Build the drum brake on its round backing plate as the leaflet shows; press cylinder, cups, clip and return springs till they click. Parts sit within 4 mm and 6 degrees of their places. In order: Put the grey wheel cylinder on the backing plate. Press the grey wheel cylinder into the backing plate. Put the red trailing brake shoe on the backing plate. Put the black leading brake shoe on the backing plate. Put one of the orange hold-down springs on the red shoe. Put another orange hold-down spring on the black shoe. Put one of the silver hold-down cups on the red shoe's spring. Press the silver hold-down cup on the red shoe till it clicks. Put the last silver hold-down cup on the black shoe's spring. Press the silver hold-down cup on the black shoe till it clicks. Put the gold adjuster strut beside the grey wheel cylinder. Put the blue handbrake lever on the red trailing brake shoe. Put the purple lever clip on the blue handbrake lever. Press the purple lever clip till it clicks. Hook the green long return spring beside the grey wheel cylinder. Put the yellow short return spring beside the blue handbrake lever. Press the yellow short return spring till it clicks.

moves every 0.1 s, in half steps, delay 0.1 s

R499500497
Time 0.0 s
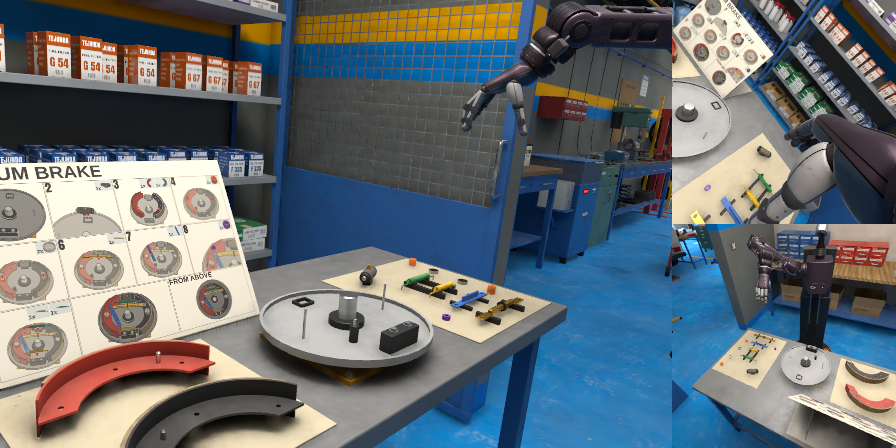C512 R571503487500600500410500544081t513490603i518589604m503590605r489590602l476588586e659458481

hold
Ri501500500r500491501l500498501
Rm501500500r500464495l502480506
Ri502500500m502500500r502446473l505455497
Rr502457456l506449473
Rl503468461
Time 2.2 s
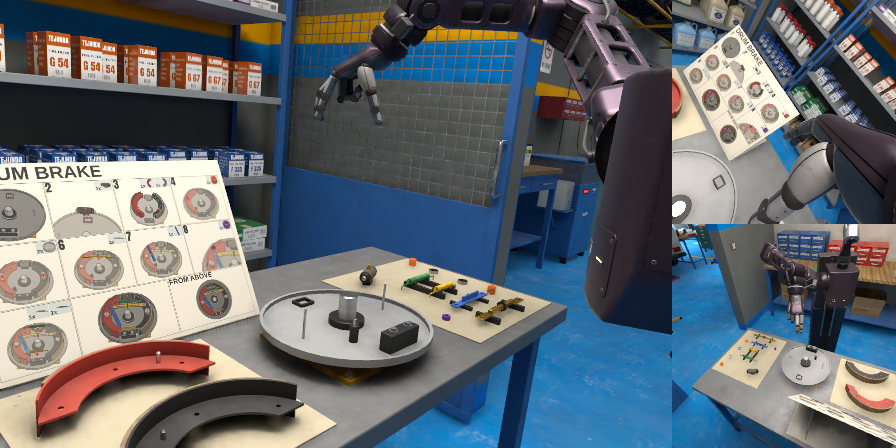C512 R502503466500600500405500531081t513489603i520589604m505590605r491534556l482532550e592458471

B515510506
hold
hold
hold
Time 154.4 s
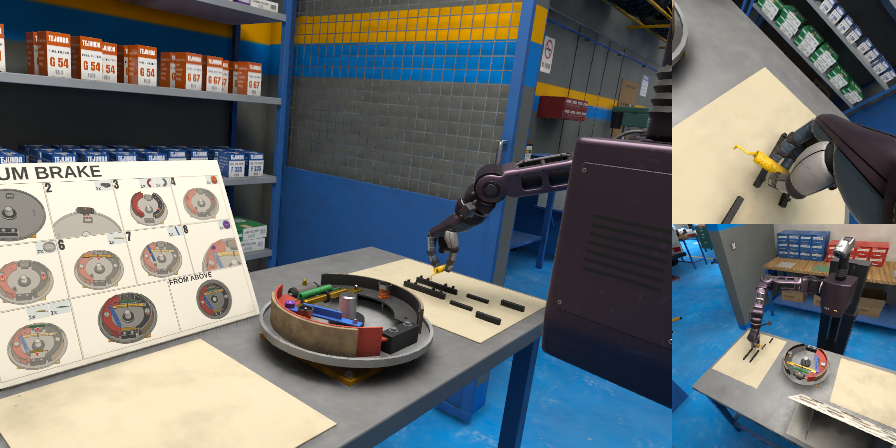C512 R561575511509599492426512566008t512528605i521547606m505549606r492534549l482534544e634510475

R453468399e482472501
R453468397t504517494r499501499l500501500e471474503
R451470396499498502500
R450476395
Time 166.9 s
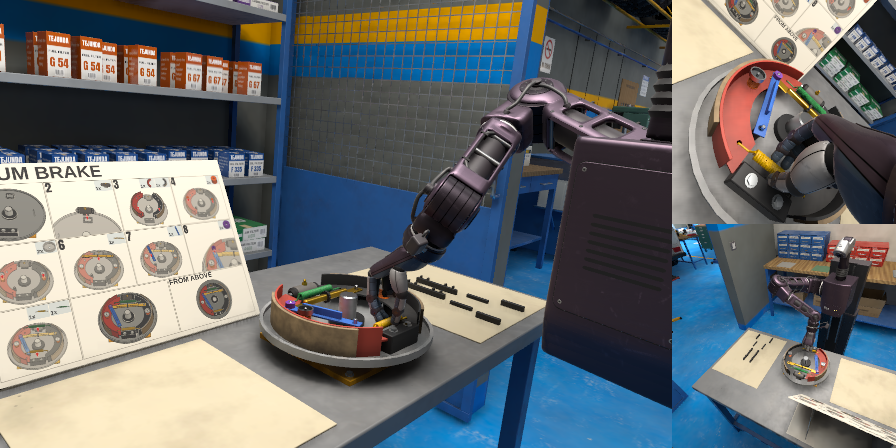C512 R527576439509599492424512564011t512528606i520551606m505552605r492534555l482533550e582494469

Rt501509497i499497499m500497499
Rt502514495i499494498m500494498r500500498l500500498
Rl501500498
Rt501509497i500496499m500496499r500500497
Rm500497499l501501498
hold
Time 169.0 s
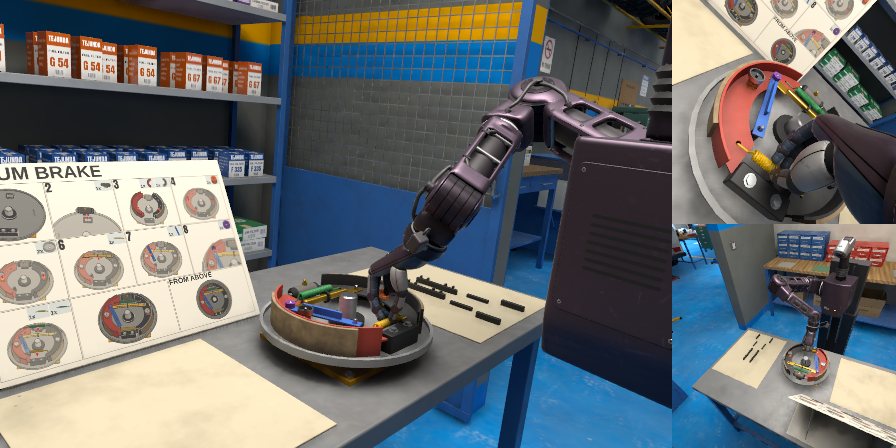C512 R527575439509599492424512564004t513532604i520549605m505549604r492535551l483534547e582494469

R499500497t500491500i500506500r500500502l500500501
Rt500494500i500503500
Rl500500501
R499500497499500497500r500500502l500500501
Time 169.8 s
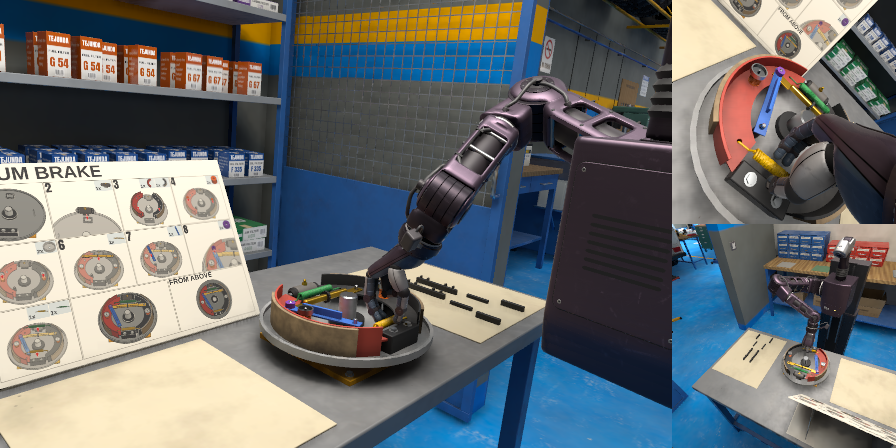C512 R527576439517598486426521564019t513524604i520555605m506555605r492534555l482534548e582493469

R496506500478500474500
R496506500481500477500l500499501
R496502498488500487500
hold
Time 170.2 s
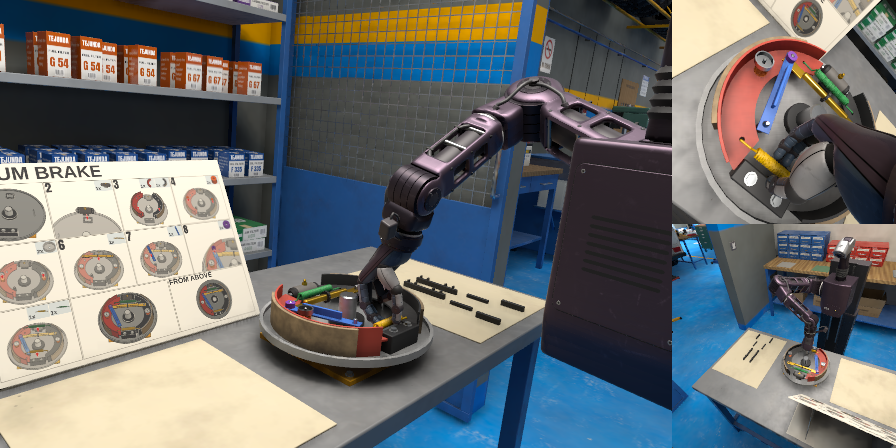C512 R527577439534590471432544558019t513524604i520555605m506555605r492533555l482533549e580494468

hold
R501500498500500500500
Rt500504501i500497501m500494500
hold
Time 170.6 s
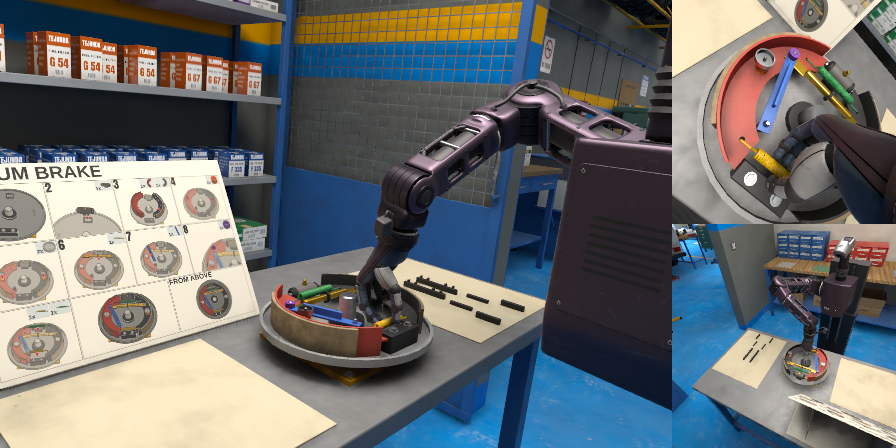C512 R527577439535588470433547557019t513524604i520555605m506555606r492533555l482533550e580495469

Rt500505500i500495500m500494500
Rt500506499i500493499m500499499
Rt500502499
R500500496t500505498i500498499m500496498
Rt501510497i499496498m499493498r500501499l500500499
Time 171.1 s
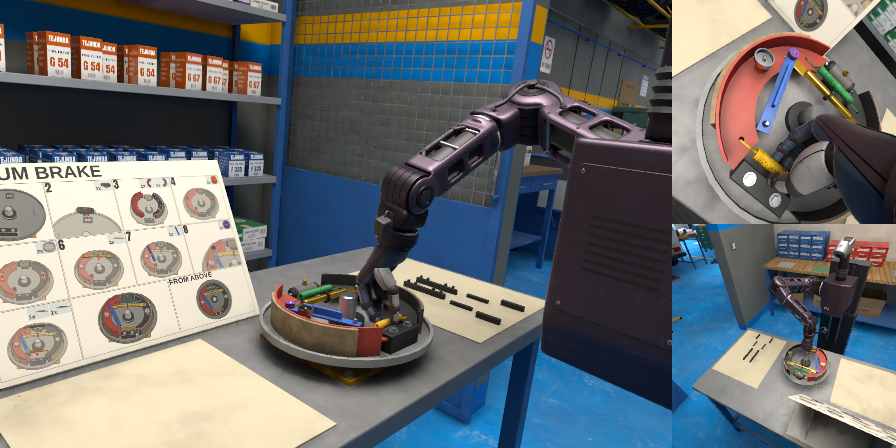C512 R527577439535588469433547557011t513527605i520550606m506551605r492533555l482533550e580495469

Rt502516495i498494497m499491497r500500497l501500498
Rt502516495i498493498
Ri499493498l501500498
Rm500491496r500500498l501500498
Rr500500498
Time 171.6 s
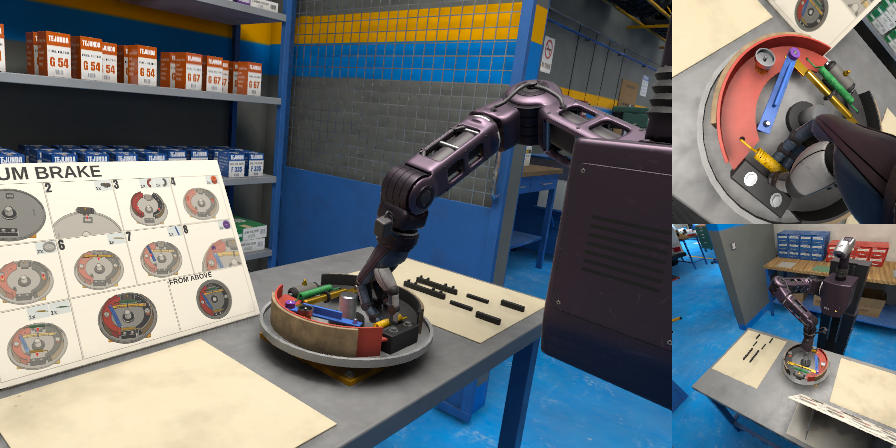C512 R527577439535588469433547557009t512529604i520550605m505550606r492533552l483533547e580495469

Rr500500498l500500498
hold
R499498497r500500498l500500498
R499496497
hold
R500494496r499501498l500501499
hold
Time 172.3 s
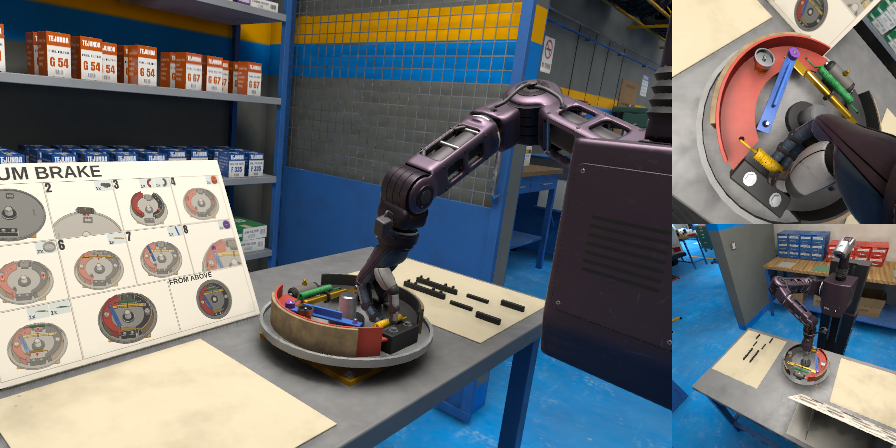C512 R527577439536588469433547557009t513529604i520550605m506550606r492533549l483533544e580495469

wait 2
R499498497t501507498i499496499m499495498
R499500497t500499500i500499500m500499500
Rt500498500i500502500m500502500
Rt500500499i500501500m500501500
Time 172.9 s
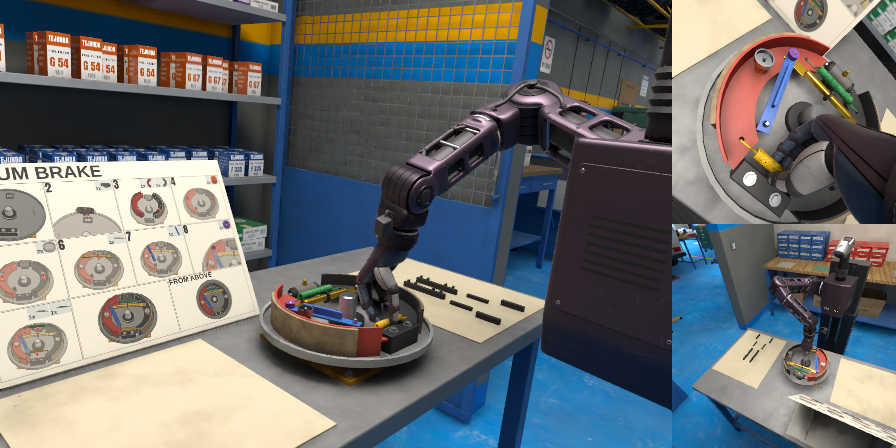C512 R527577439535588470433547557010t513528605i520551606m506551606r491534548l482534544e580495469

R496492498t500499500i500502500m500502500
R492482503i500501500m500501500
R485466509t500490500i500509499m500509499r500500502l500500501
R485452509502500501500t500495500i500504500m500505499r500501504l500499504
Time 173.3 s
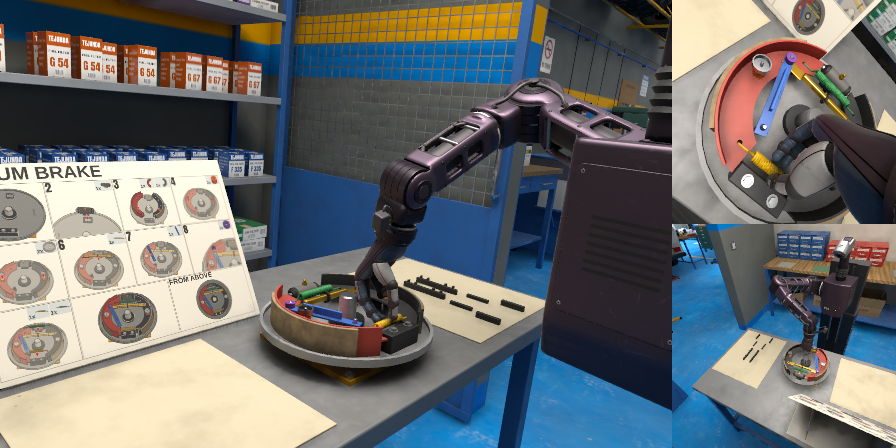C512 R526575440535588469433547557014t512526605i520553606m506553606r491534548l482534544e580494468

R503442493508502507500t500485500i500514500m499515499r500500505e520454489
R526434467515502517500t500477500i500523500m499523500r500500503
R542426450521502523500m499520500r500500502l500500501
R547418443524502527500r500500502l500500501
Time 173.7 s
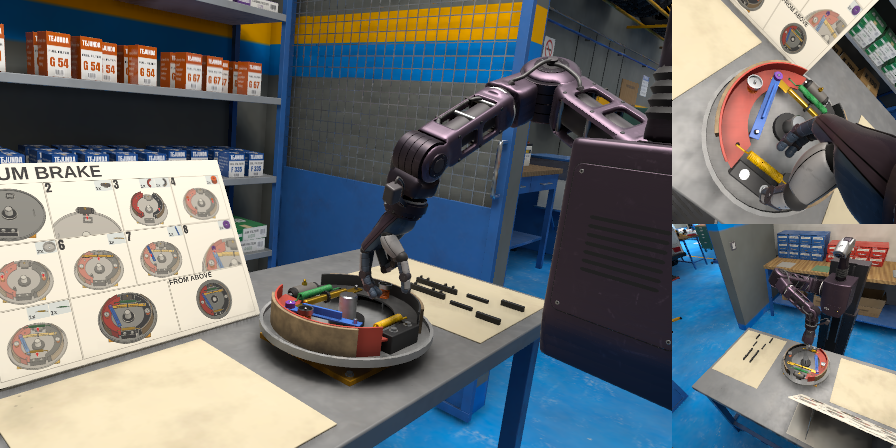C512 R528562437528593475430537561055t512507605i520574606m505574606r492534553l482533547e584486466

R546420445523502524500l500500501
R539430451520502521500r500500502l501500501
R524458469512502513500l501500501
R507484488505500504500l500500502
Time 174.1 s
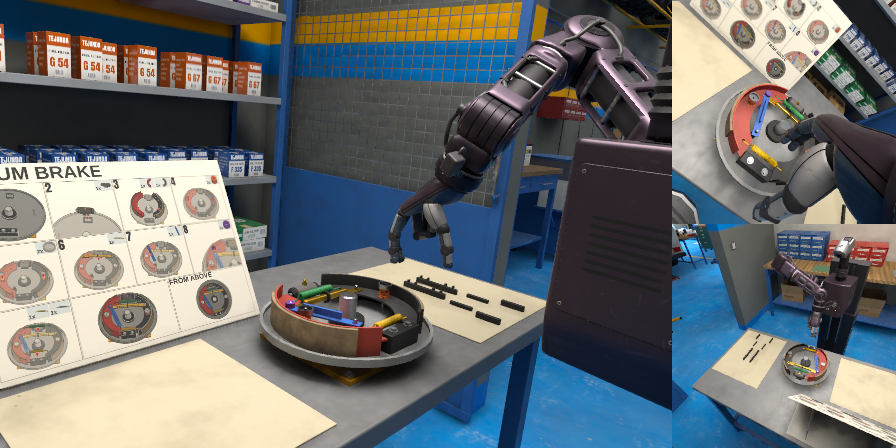C512 R536548428511599490426515566070t512498604i520581605m505580606r492534555l482533549e592471460

Rl500500501
hold
R499500497500500500500
hold
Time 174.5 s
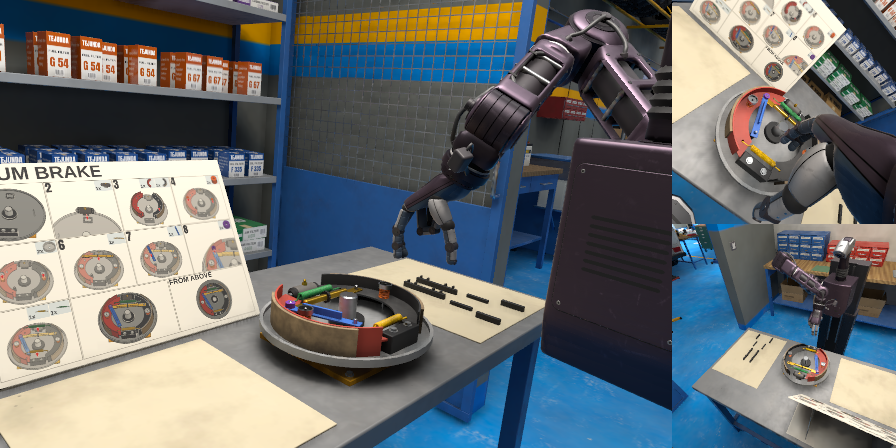C512 R536547428510599491426514566070t512498604i520581605m505581605r492534555l482533550e593469458

hold
hold
hold
hold
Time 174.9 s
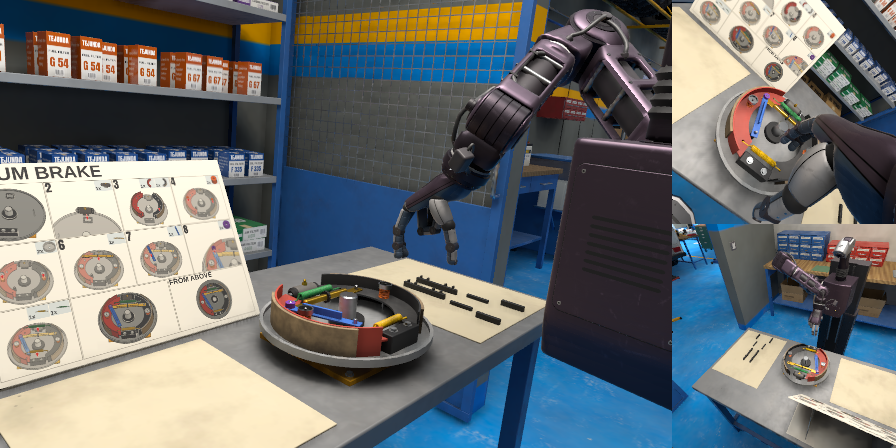C512 R536547427510599491426514566070t512498604i520581605m505581605r492534555l482533550e593469458

hold
hold
hold
hold
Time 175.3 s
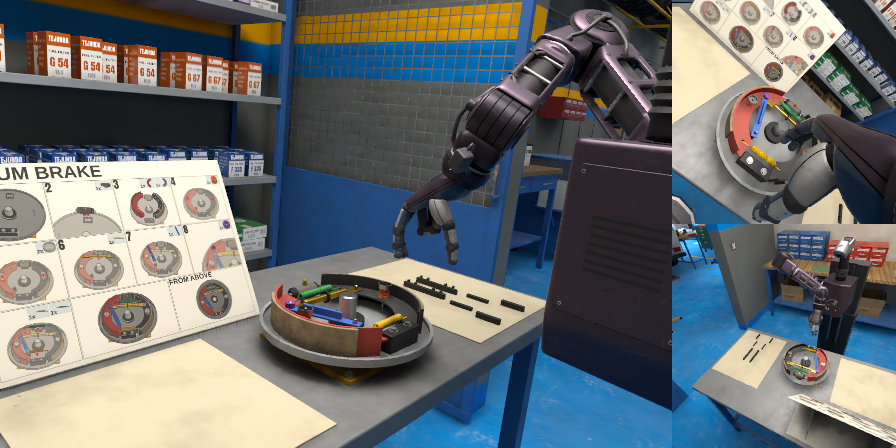C512 R536547427510599491426514566070t512498604i520581605m505581605r492534555l482533550e593469458

done
